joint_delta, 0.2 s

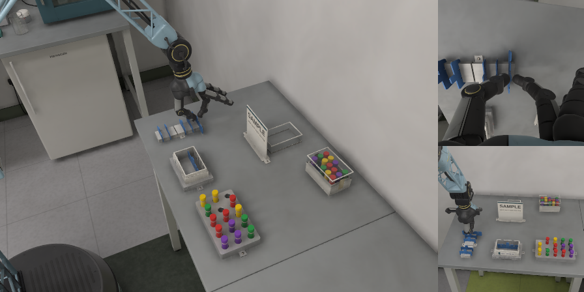R joints -3 46 -4 100 4 26 3, 783 -10 58, 14 -2 -99, 98 -12 15, 4, tips 0 -14 175, 30 125 157, 0 14 178, -30 125 157. Torso joints 582. Base. Camera 349 -1009 910, 34 65 -68, 86 -50 -5

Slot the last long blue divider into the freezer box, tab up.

R500501500501500497500502t500498501i500500501m500500500r500500500
